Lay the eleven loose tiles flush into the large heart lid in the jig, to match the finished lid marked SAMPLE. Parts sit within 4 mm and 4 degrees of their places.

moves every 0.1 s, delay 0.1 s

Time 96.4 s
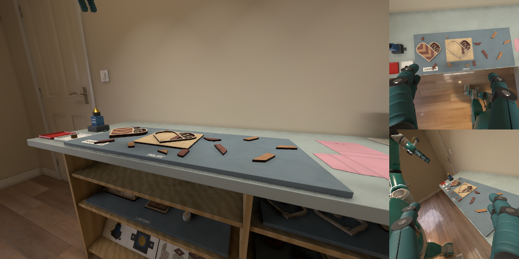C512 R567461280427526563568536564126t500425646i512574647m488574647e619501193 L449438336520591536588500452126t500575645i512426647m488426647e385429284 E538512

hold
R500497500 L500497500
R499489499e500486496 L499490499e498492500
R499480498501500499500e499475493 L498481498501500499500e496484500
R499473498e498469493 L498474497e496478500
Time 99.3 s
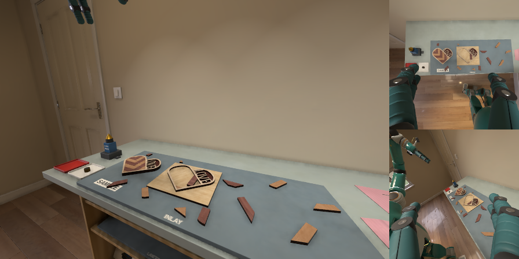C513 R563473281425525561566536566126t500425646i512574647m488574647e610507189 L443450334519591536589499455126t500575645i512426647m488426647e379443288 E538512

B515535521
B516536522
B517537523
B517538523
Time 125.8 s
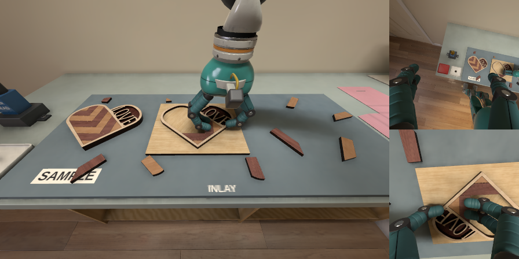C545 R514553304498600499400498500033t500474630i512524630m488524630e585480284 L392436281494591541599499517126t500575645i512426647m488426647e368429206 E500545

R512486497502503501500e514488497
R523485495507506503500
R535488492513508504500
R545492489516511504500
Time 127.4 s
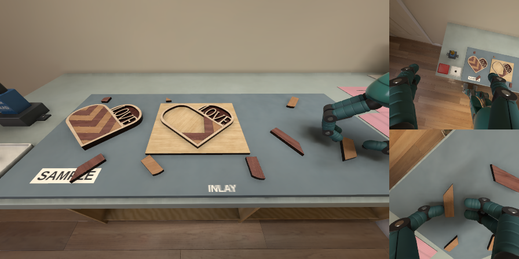C545 R579553290500600501417499556033t500474630i512524630m488524630e632463247 L392435281494591541599499516126t500575645i512426647m488426647e368428206 E500545

hold
hold
R500500500
Rt500505500i500496500m500496500
R500503500t500506500i500495500m500495500
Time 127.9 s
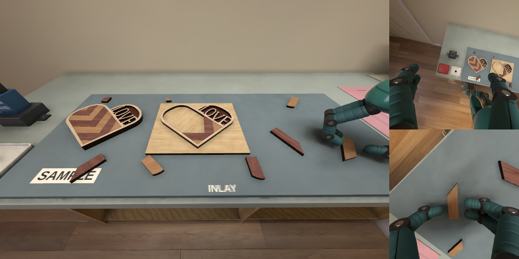C545 R580554290500600500418500557032t500475630i512524630m488524630e632464247 L392435281494591541599499517126t500575645i512426647m488426647e368429206 E500545

R501506500499499501500
R501505500t500503500i500495500m500495500
R500502500500500500500t500502500i500495500m500495500
Rt500502500i500495500m500495500
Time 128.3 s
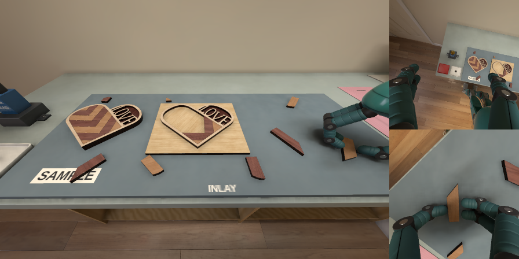C545 R580556290499600500417500556021t500480630i512518630m488518630e632464247 L392435281494591541599499516126t500575645i512426647m488426647e368429206 E500545

Rt500503500i500495500m500495500
Rt500504500i500495500m500495500
Ri500495500m500495500
Rt500499499i500500501m500500501
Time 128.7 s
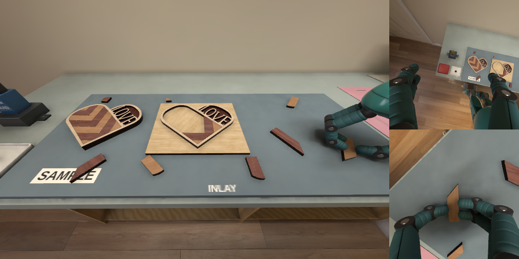C545 R580556290500600500417500556014t500482630i512514631m488514631e632464247 L392435281494591541599499517126t500575645i512426647m488426647e368429206 E500545

Rt500501498i500499499m500499499
Rt500503497i500498498m500498498
hold
R500497500t500504499i500497499m500497499
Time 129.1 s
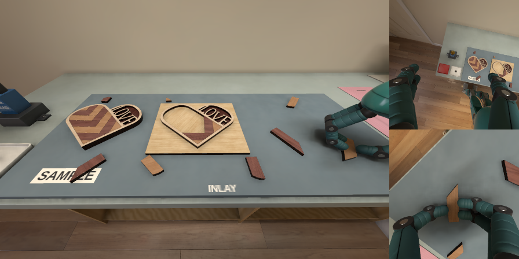C545 R580556290500600500417500556014t500482629i512513631m488513630e632465247 L392435281494591541599499516126t500575645i512426647m488426647e368429206 E500545

R499493500
R494488501500501500500
R487485502501503500500
R474485504505507500500
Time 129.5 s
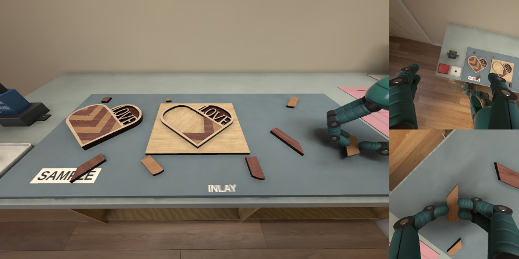C545 R577551291500600500418499558014t500482630i512513631m488513631e631463248 L392435281494591541599499517126t500575645i512426647m488426647e368429206 E500545

R462486505509512500500
R454489505511516501500
R450491507513517504500
R447494507512518507500e478518527
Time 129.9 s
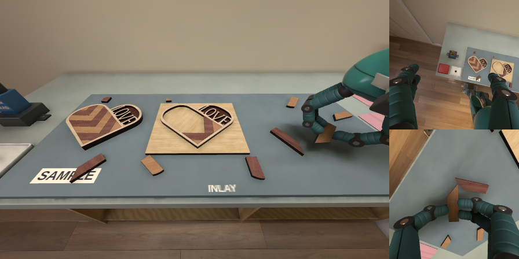C545 R558546294499599517433487573014t500482630i512513631m488513631e625468257 L392435281494591541599499517126t500575645i512426647m488426647e368429206 E500545

R447496507510519509500
R446497507507519510500
R446499507503519511500
R446500509497519509500
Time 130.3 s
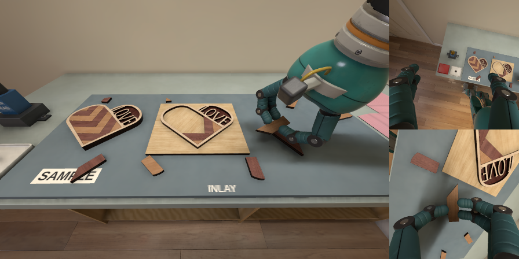C545 R534545297491595529460470587014t500482630i512513631m488513631e612479269 L392436281494591541599499517126t500575645i512426647m488426647e368429206 E500545

R447501510492518507500
R447502510488518503500
R447505510485518499500e438509527
R452507508485516496500
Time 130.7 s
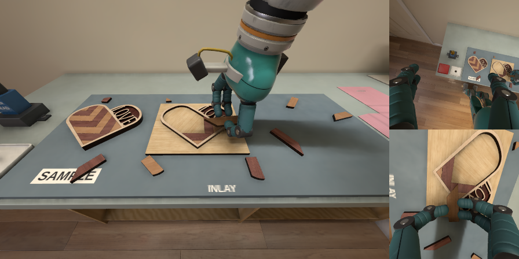C545 R510546301493599514488485598014t500482630i512513631m488513631e588486281 L392436281494591541599499517126t500575645i512426647m488426647e368429206 E500545

R461509507487514495500
R474511504492509497500
R487510502497504499500
R496506501
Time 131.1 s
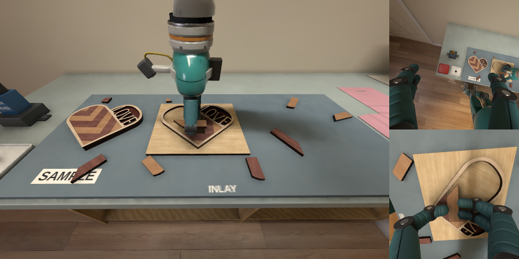C545 R498551303500600501502499600014t500482630i512513631m488513631e571489285 L392436281494591541599499517126t500575645i512426647m488426647e368429206 E500545

hold
hold
R500503500
R501505500
R501506500
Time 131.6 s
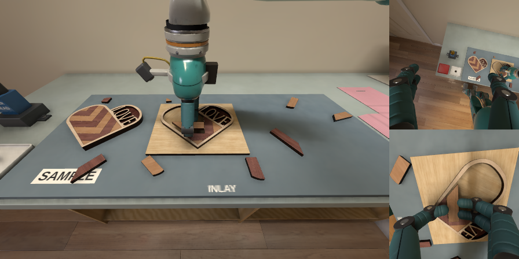C545 R498552303500600501502499600014t500482630i512513631m488513631e570490285 L392436281494591541599499517126t500575645i512426647m488426647e368429206 E500545

R500505500500500499500
hold
R500500499
R502500498
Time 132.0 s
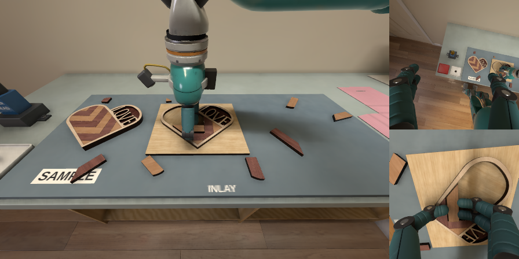C545 R498554303501600501502499600014t500482630i512513631m488513631e570490284 L392436281494591541599499517126t500575645i512426647m488426647e368429206 E500545

R503500497
hold
R501500499
hold
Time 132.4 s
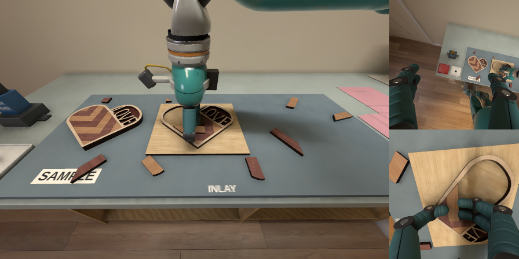C545 R498554302501600501502499600014t500482630i512513631m488513631e571491284 L392436281494591541599499517126t500575645i512426647m488426647e368429206 E500545

hold
Rt500502498i500498499m500498499
Rt500499500i500499500m500499500
Rt500498500i500502500m500502500
Rt500497500i500503500m500503500
Rt500496500i500505500m500505500
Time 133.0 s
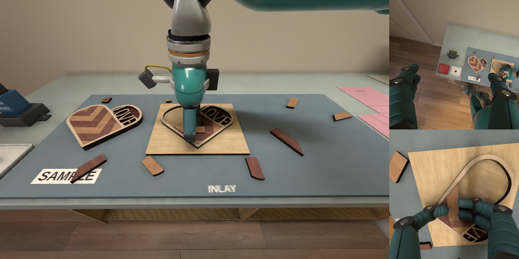C545 R499554302501600501502499600015t500482630i512514631m488514631e571491284 L392436281494591541599499517126t500575645i512426647m488426647e368429206 E500545

Rt500492501i500510500m500510500
Rt500494500
hold
Rt500499499
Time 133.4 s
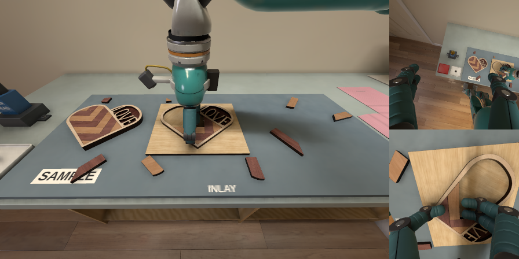C545 R499554302501600501502499600031t500475630i512523631m488523631e571491284 L392436281494591541599499517126t500575645i512426647m488426647e368429206 E500545

hold
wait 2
R503496501500498500500
R510490502500494501500
R519487502502487501500
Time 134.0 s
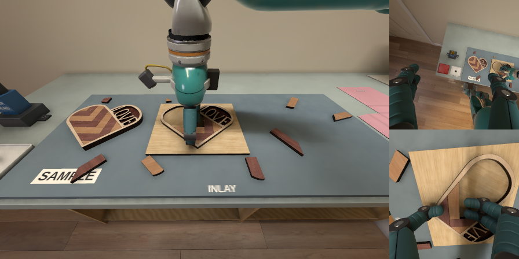C545 R500552302500600501499499600033t500474629i512524631m488524631e573489284 L392436281494591541599499517126t500575645i512426647m488426647e368429206 E500545

R528488503506477502500
R534491504509470502500
R537494504510466501500e544484490
R538496504511464499500e543482487
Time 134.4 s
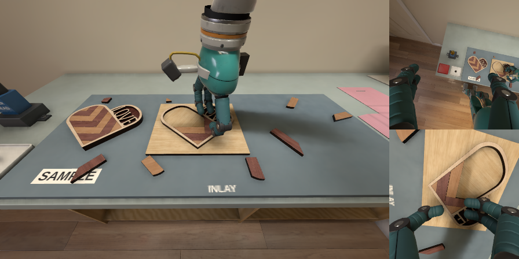C545 R512547304496599511463488592033t500474629i512524631m488524631e590483281 L392436281494591541599499516126t500575645i512426647m488426647e368429206 E500545

R538497505512464496500e540482484
R538497505512464494500
R538499504511463491500
R538500504510463489500
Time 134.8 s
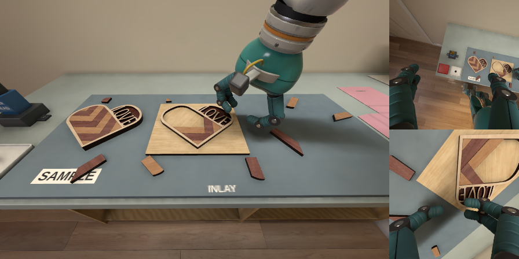C545 R529546306492596525419479555033t500474629i512524631m488524631e607476274 L392436281494591541599499516126t500575645i512426647m488426647e368429206 E500545

R537500505508464487500
R536500505506465486500
R535500506505466486500
R535501506503466485500e516480486
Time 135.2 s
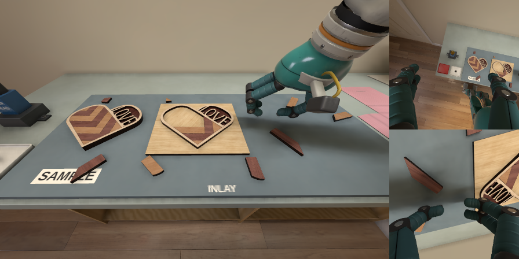C545 R545546308495594533400494502033t500474629i512524631m488524631e617468266 L392436281494591541599499516126t500575645i512426647m488426647e368429206 E500545

R535502505501466484500e513480487
R536501506499465484500e512482487
R537502506497465485500e511483487
R537503505495464486500
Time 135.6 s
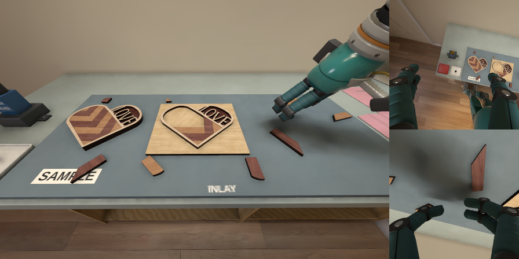C545 R561547311500595532414516452033t500474629i512524631m488524631e623460260 L392436281494591541599499517126t500575645i512426647m488426647e368429206 E500545

R536502506493463487500
R536503506491463489500
R536504507490463491500
R536505507490463493500
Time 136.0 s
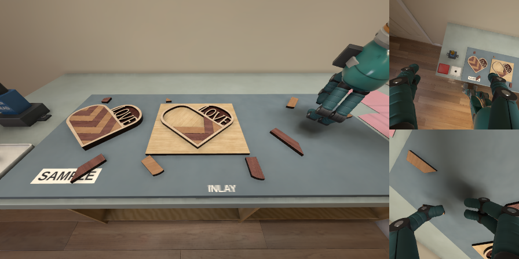C545 R578548313502598521456520413033t500474629i512524631m488524631e625455256 L392436281494591541599499516126t500575645i512426647m488426647e368429206 E500545

R535506507489464495500
R532506506489467497500
R528507505490470500500
R522508504493476501500
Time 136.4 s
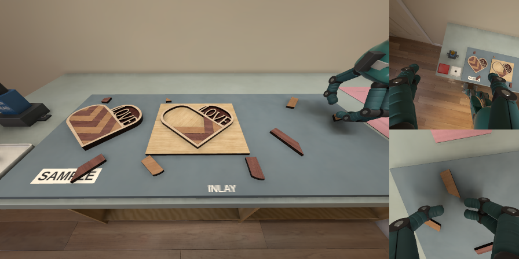C545 R592551316501600505506505400033t500474629i512524631m488524631e625457256 L392436281494591541599499517126t500575645i512426647m488426647e368429206 E500545

R516510503497484500500
R510508502499491500500
R504504501
hold
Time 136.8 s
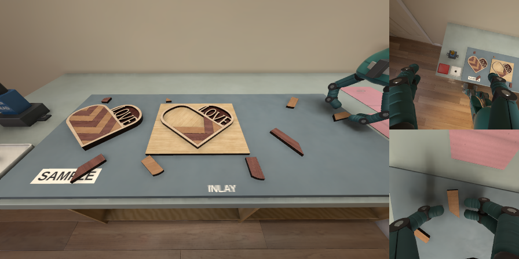C545 R599554317499600500527500404033t500474629i512524631m488524631e625459257 L392436281494591541599499516126t500575645i512426647m488426647e368429206 E500545

R500500500
hold
R500502500t500507500i500494499m500494499
R500505499500500499500e498499503
R500506499
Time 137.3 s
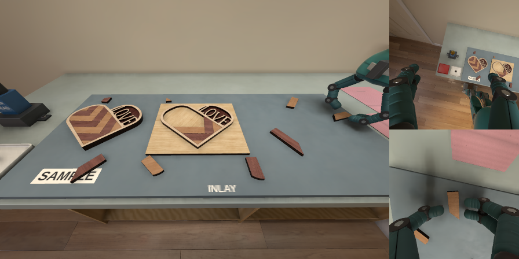C545 R599555317500600500527500404028t500477629i512522631m488522631e625459257 L392436281494591541599499517126t500575645i512426647m488426647e368429206 E500545

R500503500i500495500m500495500
Ri500495500m500495500
Rt500502500i500495500m500495500
Rt500503500i500495500m500495500
